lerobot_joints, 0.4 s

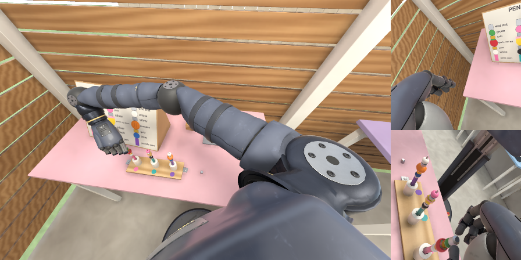R joints 85 -8 -94 44 117 -109 -130, 496 47 160, 0 0 -100, -100 -8 0, 8, tips 18 31 106, 18 64 108, 7 43 74, -10 40 66, -21 39 59. L joints 103 76 -61 115 88 -98 38, 445 355 442, 0 0 -100, -100 0 0, 96, tips 15 12 123, 21 -106 124, 4 -106 125, -13 -107 122, -28 -104 102. Torso joints 719. Base. Head -34 52. Camera 112 -41 623, 51 -35 -79, -56 -83 0
{"right_j1.pos": 84.9, "right_j2.pos": -7.7, "right_j3.pos": -94.3, "right_j4.pos": 43.9, "right_j5.pos": 117.3, "right_j6.pos": -108.7, "right_j7.pos": -129.6, "right_grip.pos": 8, "right_thumb_x.pos": 17.7, "right_thumb_y.pos": 30.8, "right_thumb_z.pos": 106.3, "right_index_x.pos": 17.9, "right_index_y.pos": 63.6, "right_index_z.pos": 107.8, "right_middle_x.pos": 6.7, "right_middle_y.pos": 43.0, "right_middle_z.pos": 74.0, "right_ring_x.pos": -9.5, "right_ring_y.pos": 40.2, "right_ring_z.pos": 66.3, "right_little_x.pos": -21.3, "right_little_y.pos": 39.2, "right_little_z.pos": 59.4, "left_j1.pos": 103.5, "left_j2.pos": 76.1, "left_j3.pos": -61.1, "left_j4.pos": 115.5, "left_j5.pos": 87.6, "left_j6.pos": -97.8, "left_j7.pos": 37.8, "left_grip.pos": 100, "left_thumb_x.pos": 15.1, "left_thumb_y.pos": 12.0, "left_thumb_z.pos": 123.1, "left_index_x.pos": 21.1, "left_index_y.pos": -105.7, "left_index_z.pos": 124.2, "left_middle_x.pos": 4.0, "left_middle_y.pos": -106.2, "left_middle_z.pos": 125.3, "left_ring_x.pos": -12.5, "left_ring_y.pos": -106.9, "left_ring_z.pos": 121.5, "left_little_x.pos": -28.1, "left_little_y.pos": -104.4, "left_little_z.pos": 102.2, "t1.pos": 718.5, "forward.pos": 0.0, "left.pos": 0.0, "turn_left.pos": 0.0, "pan.pos": -34.1, "tilt.pos": 51.8}

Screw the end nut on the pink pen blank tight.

{"right_j1.pos": 85.0, "right_j2.pos": -8.1, "right_j3.pos": -94.6, "right_j4.pos": 43.7, "right_j5.pos": 116.5, "right_j6.pos": -109.1, "right_j7.pos": -130.8, "right_grip.pos": 8, "right_thumb_x.pos": 17.6, "right_thumb_y.pos": 30.8, "right_thumb_z.pos": 106.3, "right_index_x.pos": 18.0, "right_index_y.pos": 62.8, "right_index_z.pos": 107.7, "right_middle_x.pos": 6.6, "right_middle_y.pos": 43.0, "right_middle_z.pos": 74.2, "right_ring_x.pos": -9.5, "right_ring_y.pos": 40.3, "right_ring_z.pos": 66.4, "right_little_x.pos": -21.1, "right_little_y.pos": 39.2, "right_little_z.pos": 59.5, "left_j1.pos": 103.4, "left_j2.pos": 76.2, "left_j3.pos": -61.1, "left_j4.pos": 115.5, "left_j5.pos": 87.7, "left_j6.pos": -97.8, "left_j7.pos": 37.8, "left_grip.pos": 100, "left_thumb_x.pos": 15.1, "left_thumb_y.pos": 12.0, "left_thumb_z.pos": 123.1, "left_index_x.pos": 21.1, "left_index_y.pos": -105.7, "left_index_z.pos": 124.2, "left_middle_x.pos": 4.0, "left_middle_y.pos": -106.2, "left_middle_z.pos": 125.3, "left_ring_x.pos": -12.5, "left_ring_y.pos": -106.9, "left_ring_z.pos": 121.5, "left_little_x.pos": -28.1, "left_little_y.pos": -104.4, "left_little_z.pos": 102.2, "t1.pos": 718.7, "forward.pos": 0.0, "left.pos": -0.1, "turn_left.pos": 0.0, "pan.pos": -34.1, "tilt.pos": 51.8}
